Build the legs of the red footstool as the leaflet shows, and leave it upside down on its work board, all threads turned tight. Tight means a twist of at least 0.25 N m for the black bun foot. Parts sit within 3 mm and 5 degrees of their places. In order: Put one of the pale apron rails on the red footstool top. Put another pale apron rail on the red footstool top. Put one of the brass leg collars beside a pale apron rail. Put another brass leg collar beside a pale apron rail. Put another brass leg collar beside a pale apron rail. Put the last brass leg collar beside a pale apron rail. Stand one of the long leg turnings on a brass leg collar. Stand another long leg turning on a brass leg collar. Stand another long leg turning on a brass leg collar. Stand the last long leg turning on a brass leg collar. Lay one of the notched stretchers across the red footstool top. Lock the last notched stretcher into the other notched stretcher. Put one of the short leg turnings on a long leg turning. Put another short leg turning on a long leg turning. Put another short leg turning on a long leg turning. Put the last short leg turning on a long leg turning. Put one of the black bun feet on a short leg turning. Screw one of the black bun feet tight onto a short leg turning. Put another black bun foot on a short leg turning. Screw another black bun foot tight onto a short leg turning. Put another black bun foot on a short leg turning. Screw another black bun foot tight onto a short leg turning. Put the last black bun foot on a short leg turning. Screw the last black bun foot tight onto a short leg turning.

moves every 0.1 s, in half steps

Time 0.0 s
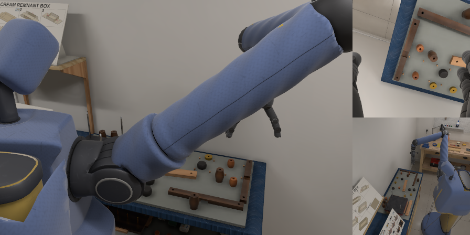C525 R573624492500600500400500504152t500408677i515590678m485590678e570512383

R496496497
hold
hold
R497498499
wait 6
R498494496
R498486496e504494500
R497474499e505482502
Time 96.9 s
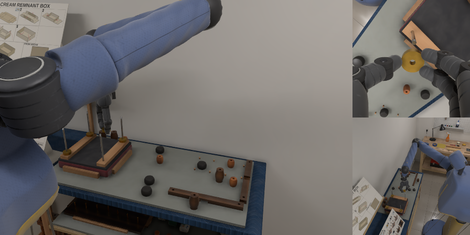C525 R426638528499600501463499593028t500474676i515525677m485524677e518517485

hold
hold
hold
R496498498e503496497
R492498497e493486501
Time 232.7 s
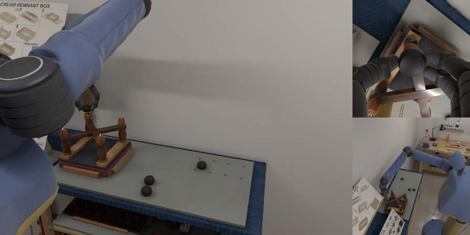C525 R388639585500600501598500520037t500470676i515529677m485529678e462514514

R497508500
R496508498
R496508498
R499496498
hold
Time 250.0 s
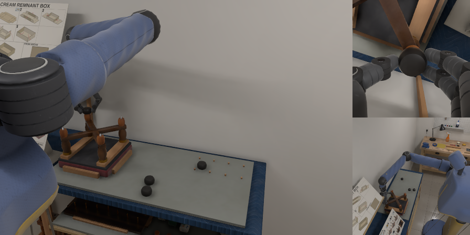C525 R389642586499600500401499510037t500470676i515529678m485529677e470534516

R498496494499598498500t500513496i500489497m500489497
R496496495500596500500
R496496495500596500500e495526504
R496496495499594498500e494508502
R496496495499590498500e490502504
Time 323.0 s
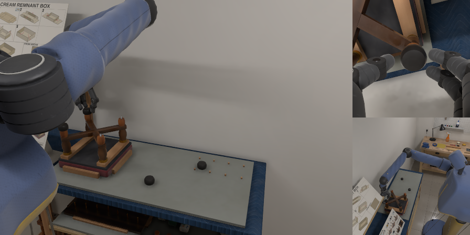C525 R390638585499600501419499559051t500462677i515536678m485536678e467520514

R525428473500474500500e524444479
R543446458500458500500
R555478444499444498500
R561504442499438498500
R561518442500438500500
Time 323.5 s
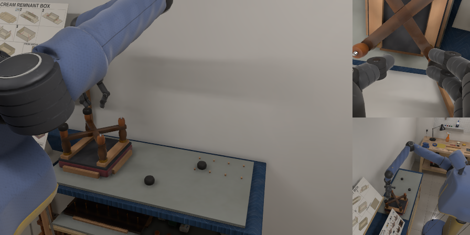C525 R404630572500600502401499515052t500462677i515536678m485536678e481508506

R561522442500438500500e559486467
R559522440499438498500e553484467
R558520439499436498500e553490467
R560522440497436500500e556492464
R561520439497438500500e555490463
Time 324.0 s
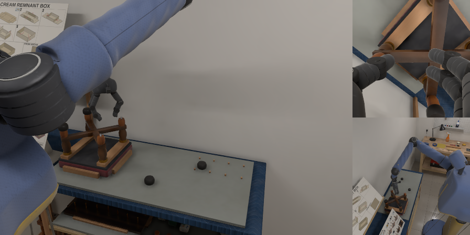C525 R422637556499600501411500455052t500462677i515536678m485536678e498504496

R561522439500438500500e554494461
R559522440500438500500e551494461
R559522440499438498500e548492461
R559520440499436498500e550494460
R559522440499436498500e555504457
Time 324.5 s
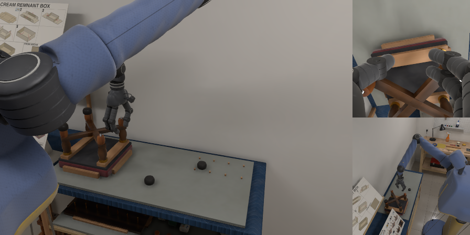C525 R438644541499600501447500415052t500462677i515536678m485536678e512500484

R559522440500438500500e571532451
R559522440500438500500e576542447
R561522442500438500500e576550444
R559522440499436498500e572548443
R557522440499436498500e571554438
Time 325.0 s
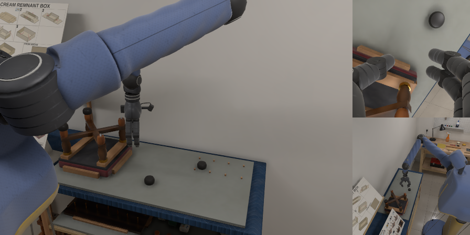C525 R457651523499600501512501401052t500462677i515536678m485536678e532510469

R558524442499438498500e564546436
R556538443500440500500e560554438
R553554446500444500500e557568440
R538572459500458500500e536568466
R523578475499474498500e521560487
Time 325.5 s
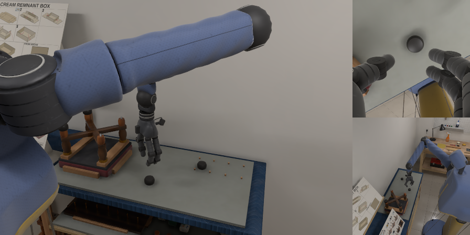C525 R471666510498600500557501418052t500462677i515536678m485536678e547526454

R508562491500486497500e513560497
R499540496e516562488
R497516497
hold
hold
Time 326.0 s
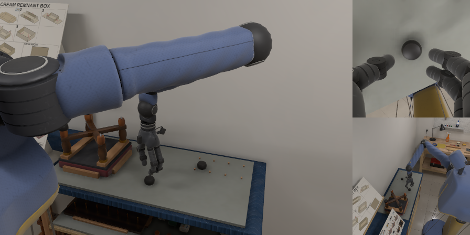C525 R472674509499600500560500420052t500462677i515536678m485536678e549537453

hold
hold
hold
hold
R498496501
hold
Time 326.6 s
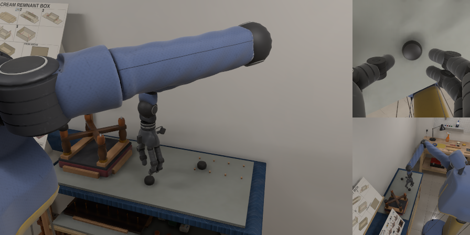C525 R473674510499600500560501420052t500462677i515536678m485536678e549537454

hold
hold
R497510497
R497526497
R496540498
R496550498
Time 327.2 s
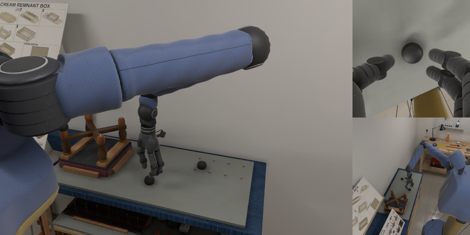C525 R472680509499600500560500420052t500462677i515536678m485536678e548540455

R499548498
R499540498t500505500i500496500m500496500
R497526497t500512500i500488500m500489500e501516502
R497516497t500504499i500497500m500498500e500510500
R497506500t500502500i500498500m500499500e503506497
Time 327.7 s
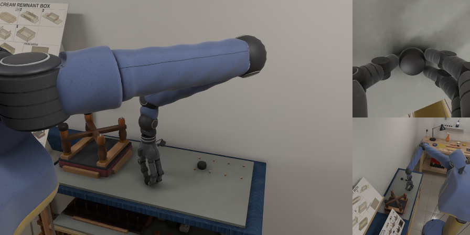C525 R473690510499600500560500420039t500469677i515530678m485531678e547546457

Rt500504499i500498499m500497499e503510495
Rt500510498i500493499m500492499
Rt500514496i500489497m500489497
Rt500514496i500489497m500489497
Rt500514496i500489497m500489497
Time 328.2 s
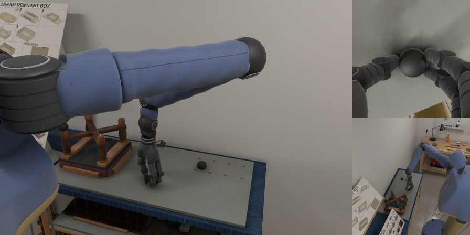C525 R472690510499600500560501420036t500470676i515529678m485530678e547547457

hold
hold
R488486510500494500500
R480472526500486500500
R467454544500476500500e475470535
R456438559500466500500e464458547
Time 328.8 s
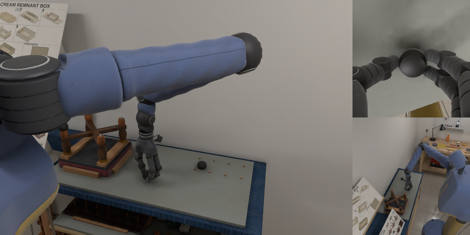C525 R469685515499600500568501427036t500471676i515529678m485530678e544543462

R448428569500462500500e455450555
R444424575502460499500
R444424575502458499500
R445424574499458498500
R445422577500458500500
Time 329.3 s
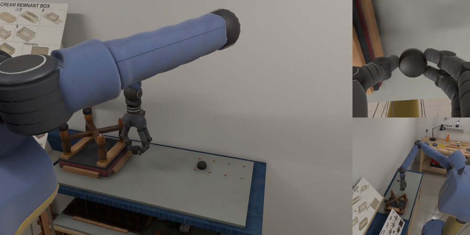C525 R454665536500600500591500458036t500471676i515529678m485530678e529529478

R445422577500458500500e440446547
R445424574502458499500
R445424574502458499500
R448428569500462500500
R453436562500466500500
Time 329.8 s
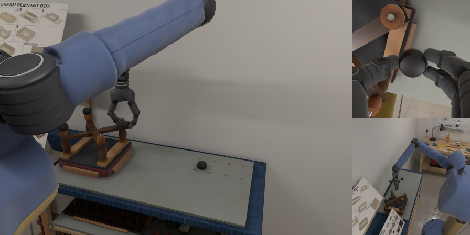C525 R439645557500600500600500497036t500471676i515529678m485530678e512514490

R464452544502474499500
R477468528502484499500
R488482513
R494494502501498502500
hold
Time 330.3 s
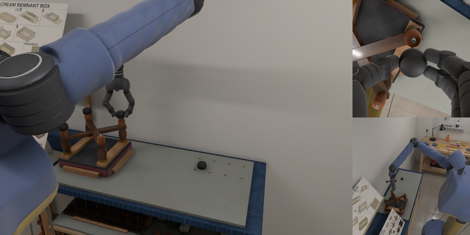C525 R434637564500600501599500511036t500471676i515529678m485530678e505509493

R499498498
hold
R495498504
R495498507
R497500508498500501500
